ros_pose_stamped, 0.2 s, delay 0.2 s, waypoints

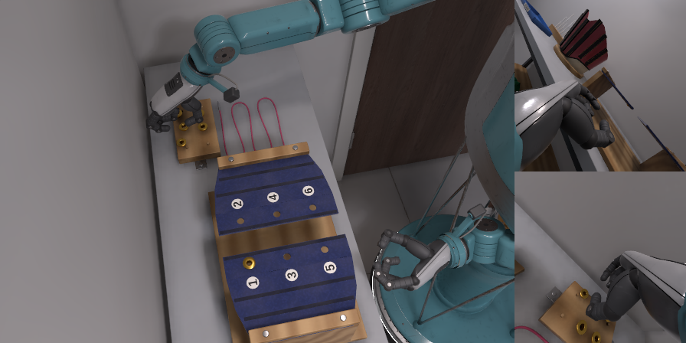R 658 -317 837, 0 0 -100, 100 3 0, 17, tips 17 24 106, 17 69 108, 6 44 74. L 373 37 822, 83 -54 10, -55 -84 0, 15, tips 18 -26 107, 17 -68 107, 6 -43 75. Base. Camera 636 326 1674, -11 -51 -85, -97 25 -3
right_pose: {position: {x: 0.6578, y: -0.3174, z: 0.8369}, orientation: {x: 0.698, y: 0.716, z: 0.000, w: 0.001}}
right_gripper: {position: 0.0171}
right_thumb: {thumb_x: 0.0168, thumb_y: 0.0243, thumb_z: 0.1063}
right_index: {index_x: 0.0169, index_y: 0.0693, index_z: 0.1079}
right_middle: {middle_x: 0.0061, middle_y: 0.0436, middle_z: 0.0740}
left_pose: {position: {x: 0.3727, y: 0.0369, z: 0.8220}, orientation: {x: 0.641, y: -0.191, z: 0.713, w: 0.211}}
left_gripper: {position: 0.0147}
left_thumb: {thumb_x: 0.0175, thumb_y: -0.0259, thumb_z: 0.1065}
left_index: {index_x: 0.0173, index_y: -0.0678, index_z: 0.1074}
left_middle: {middle_x: 0.0062, middle_y: -0.0435, middle_z: 0.0746}
base: {forward: 0.0000, left: 0.0000, turn_left: 0.000}

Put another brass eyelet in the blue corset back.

right_pose: {position: {x: 0.6578, y: -0.3170, z: 0.8321}, orientation: {x: 0.698, y: 0.716, z: -0.001, w: 0.001}}
right_gripper: {position: 0.0177}
right_thumb: {thumb_x: 0.0165, thumb_y: 0.0234, thumb_z: 0.1073}
right_index: {index_x: 0.0170, index_y: 0.0692, index_z: 0.1072}
right_middle: {middle_x: 0.0061, middle_y: 0.0437, middle_z: 0.0738}
left_pose: {position: {x: 0.3727, y: 0.0367, z: 0.8217}, orientation: {x: 0.641, y: -0.191, z: 0.713, w: 0.211}}
left_gripper: {position: 0.0153}
left_thumb: {thumb_x: 0.0176, thumb_y: -0.0260, thumb_z: 0.1065}
left_index: {index_x: 0.0168, index_y: -0.0672, index_z: 0.1079}
left_middle: {middle_x: 0.0062, middle_y: -0.0435, middle_z: 0.0747}
base: {forward: 0.0005, left: -0.0004, turn_left: 0.000}
